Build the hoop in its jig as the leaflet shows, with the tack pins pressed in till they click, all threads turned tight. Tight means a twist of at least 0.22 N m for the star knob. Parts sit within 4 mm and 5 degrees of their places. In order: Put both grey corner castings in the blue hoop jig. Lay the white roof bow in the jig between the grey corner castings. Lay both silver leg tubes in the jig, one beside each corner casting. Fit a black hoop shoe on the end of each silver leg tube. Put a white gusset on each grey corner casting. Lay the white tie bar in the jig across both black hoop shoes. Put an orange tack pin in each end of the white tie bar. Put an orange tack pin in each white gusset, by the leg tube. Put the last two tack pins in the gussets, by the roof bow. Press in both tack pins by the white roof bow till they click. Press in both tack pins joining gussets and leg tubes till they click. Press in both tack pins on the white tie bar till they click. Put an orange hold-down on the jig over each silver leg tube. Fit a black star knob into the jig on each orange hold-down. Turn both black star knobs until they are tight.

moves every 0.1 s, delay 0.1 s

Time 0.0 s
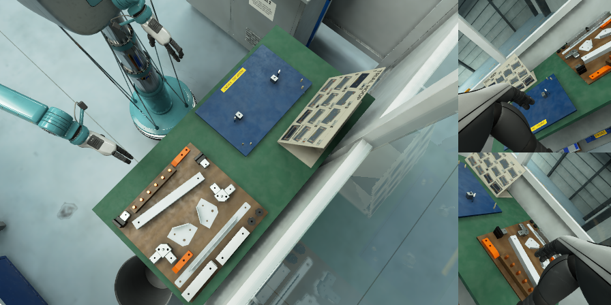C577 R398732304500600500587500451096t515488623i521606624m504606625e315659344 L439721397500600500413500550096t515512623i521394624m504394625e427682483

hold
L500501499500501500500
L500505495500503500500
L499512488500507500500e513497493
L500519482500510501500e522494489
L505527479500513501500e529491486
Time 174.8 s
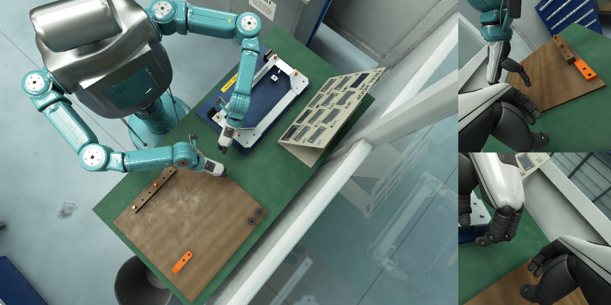C577 R479770289500600500592500462024t515527624i521567625m504566626e389719295 L490770318500600500538500593025t515473624i521433625m504433625e515713414

B483453429
L500500501500500500500 B484456432
L501500501 B485459437
B487464446
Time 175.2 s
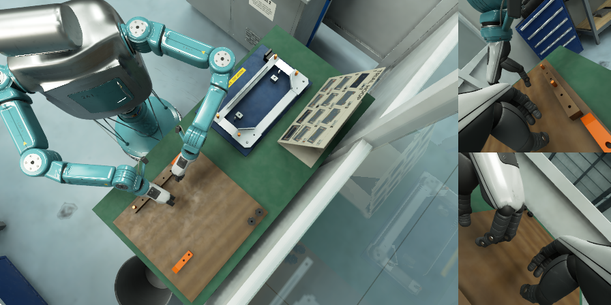C577 R430770265500600500582500442024t515527624i521567625m504566626e343719291 L447770291500600500557500582025t515473624i521433625m504433625e493713379

B490471456
B493479467
B496487480
hold
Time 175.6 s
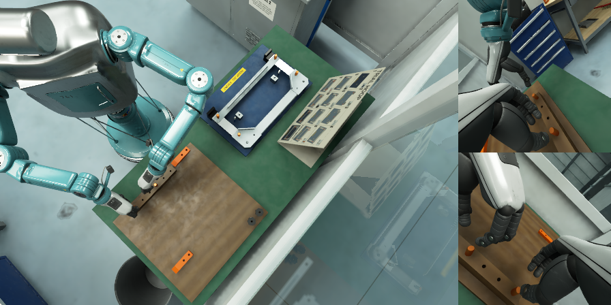C577 R400770257501600500574500433024t515527624i521567625m504566626e313719294 L420770281500600500567500574025t515473624i521433625m504433625e474713360

hold
hold
hold
hold
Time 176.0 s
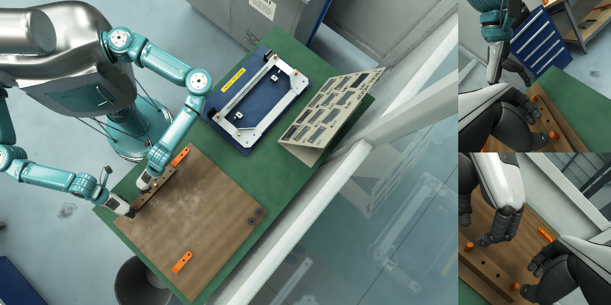C577 R399770257500600500574500432024t515527624i521567625m504566626e311719294 L420770280500600500567500574025t515473624i521433625m504433625e473713359

hold
hold
R502506500 L502506500
R503512500500499500500 L502512500
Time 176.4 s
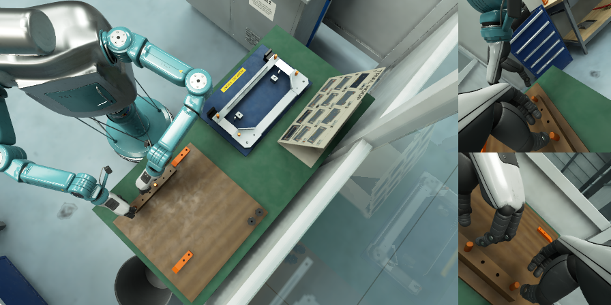C577 R399770257500600500574500432024t515527624i521567625m504566626e311719294 L419770280500600500567500574025t515473624i521433625m504433625e473713358

R502515500 L502515500
R501513499 L501514500
R500507500 L500508500
hold
